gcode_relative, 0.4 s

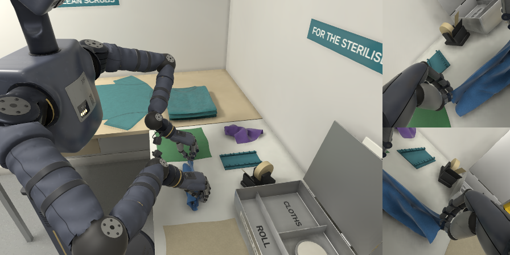R 472 -54 916, 16 6 -98, 91 39 17, 0, tips 15 41 122, 21 54 125, 4 55 124, -13 51 122, -27 54 109. L 430 144 915, 17 1 -99, -98 -5 -17, 0, tips 15 -41 123, 21 -54 125, 4 -52 125, -13 -48 122, -28 -50 109. Base. Camera 496 -663 1611, -6 83 -56, 100 6 -1

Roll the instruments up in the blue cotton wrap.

T1 G91 G1 X-6.1 Y-1.2 Z-0.2 A0.9 B-1.0 C0.0 S0.0
T2 G91 G1 X-5.6 Y-1.9 Z-0.9 A-0.1 B-1.5 C0.0 S0.0
